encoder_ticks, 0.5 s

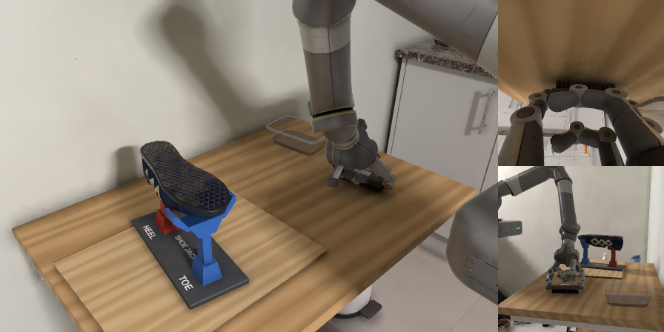R joints -36 57 -40 120 -40 15 31, 536 -169 40, 13 -63 -77, 98 21 0, 112, tips 0 -62 183, 30 -25 119, 0 73 180, -30 -25 119. Torso joints 781. Base. Camera -43 613 588, 70 -52 -49, -60 -80 -1
1639,2694,1598,3411,1590,2217,2406,112,0,-62,183,30,-25,119,0,73,180,-30,-25,119,781,0,0,2048

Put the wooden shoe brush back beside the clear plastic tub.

1635,2705,1595,3410,1595,2205,2418,98,0,-46,184,30,-25,119,0,50,182,-30,-25,119,781,0,0,2048
